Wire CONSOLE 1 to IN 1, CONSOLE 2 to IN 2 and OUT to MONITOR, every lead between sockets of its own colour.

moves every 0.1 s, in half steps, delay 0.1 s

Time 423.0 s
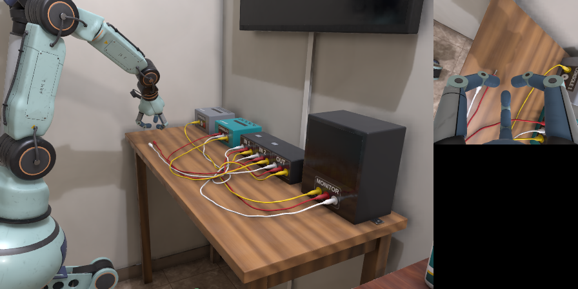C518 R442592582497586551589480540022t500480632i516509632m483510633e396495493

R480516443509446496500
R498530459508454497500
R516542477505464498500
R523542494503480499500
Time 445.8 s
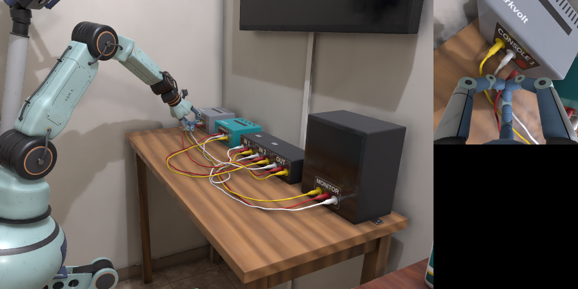C518 R479601618545578544567503426000t500492634i505504631m493507635e413512524

R509500505
R509500505
R509500505
R509500505
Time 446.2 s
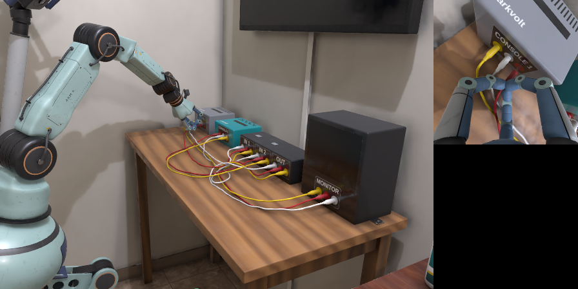C518 R481601619545578544567503426000t500492634i505504631m493507635e414513525

R507500504t500516487i484490485m520486479
R505500503t500518485i482489482m522484476
Rt500519483i480488479m524483473
R500500500t500520483i479487479m524483472
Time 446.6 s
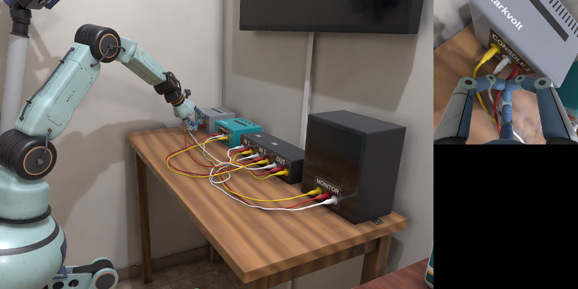C518 R482601619545578544567503426000t500492634i505504631m493507635e414514525

hold
Ri479487478
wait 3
Rt500519484i480488480m523484474
R504500500501500494500t500517486i483490484m521485478
